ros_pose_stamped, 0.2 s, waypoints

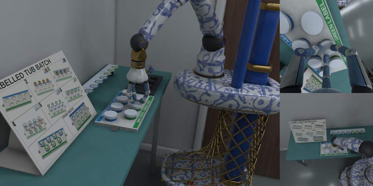R 378 323 61, 0 -1 -100, -48 88 -1, 25, tips 0 -21 147, 18 10 147, -18 10 146. Base. Camera 192 1422 578, 14 -91 -40, -98 -18 6
pose: {position: {x: 0.3776, y: 0.3228, z: 0.0613}, orientation: {x: 0.250, y: -0.968, z: 0.003, w: 0.001}}
gripper: {position: 0.0250}
thumb: {thumb_x: 0.0000, thumb_y: -0.0206, thumb_z: 0.1465}
index: {index_x: 0.0180, index_y: 0.0099, index_z: 0.1466}
middle: {middle_x: -0.0177, middle_y: 0.0098, middle_z: 0.1460}
base: {forward: 0.0000, left: 0.0000, turn_left: 0.000}

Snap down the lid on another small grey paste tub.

pose: {position: {x: 0.3777, y: 0.3261, z: 0.0521}, orientation: {x: 0.257, y: -0.966, z: -0.002, w: -0.001}}
gripper: {position: 0.0258}
thumb: {thumb_x: 0.0000, thumb_y: -0.0208, thumb_z: 0.1465}
index: {index_x: 0.0182, index_y: 0.0101, index_z: 0.1460}
middle: {middle_x: -0.0181, middle_y: 0.0102, middle_z: 0.1462}
base: {forward: 0.0000, left: -0.0001, turn_left: 0.000}
